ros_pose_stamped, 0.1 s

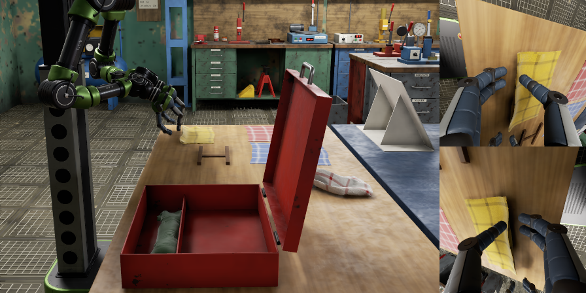R 335 -95 54, 37 1 -93, -93 -2 -37, 20, tips 0 -19 146, 12 18 147, -12 18 147. L 330 106 53, 37 2 -93, 93 3 37, 21, tips 0 20 146, 12 -18 147, -12 -18 147. Base. Camera 517 -2132 545, 0 96 -27, 100 0 0
right_pose: {position: {x: 0.3350, y: -0.0949, z: 0.0536}, orientation: {x: -0.703, y: 0.686, z: -0.130, w: 0.135}}
right_gripper: {position: 0.0199}
right_thumb: {thumb_x: 0.0000, thumb_y: -0.0190, thumb_z: 0.1456}
right_index: {index_x: 0.0115, index_y: 0.0178, index_z: 0.1469}
right_middle: {middle_x: -0.0115, middle_y: 0.0182, middle_z: 0.1471}
left_pose: {position: {x: 0.3303, y: 0.1063, z: 0.0534}, orientation: {x: 0.684, y: 0.705, z: 0.135, w: 0.128}}
left_gripper: {position: 0.0208}
left_thumb: {thumb_x: 0.0000, thumb_y: 0.0197, thumb_z: 0.1457}
left_index: {index_x: 0.0115, index_y: -0.0183, index_z: 0.1470}
left_middle: {middle_x: -0.0115, middle_y: -0.0182, middle_z: 0.1466}
base: {forward: 0.0000, left: 0.0000, turn_left: 0.000}

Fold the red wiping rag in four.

right_pose: {position: {x: 0.3343, y: -0.0947, z: 0.0566}, orientation: {x: -0.705, y: 0.687, z: -0.123, w: 0.127}}
right_gripper: {position: 0.0196}
right_thumb: {thumb_x: 0.0000, thumb_y: -0.0197, thumb_z: 0.1458}
right_index: {index_x: 0.0115, index_y: 0.0177, index_z: 0.1470}
right_middle: {middle_x: -0.0115, middle_y: 0.0181, middle_z: 0.1471}
left_pose: {position: {x: 0.3299, y: 0.1052, z: 0.0568}, orientation: {x: 0.686, y: 0.706, z: 0.128, w: 0.121}}
left_gripper: {position: 0.0210}
left_thumb: {thumb_x: 0.0000, thumb_y: 0.0205, thumb_z: 0.1460}
left_index: {index_x: 0.0115, index_y: -0.0184, index_z: 0.1470}
left_middle: {middle_x: -0.0115, middle_y: -0.0183, middle_z: 0.1465}
base: {forward: 0.0001, left: 0.0000, turn_left: 0.000}
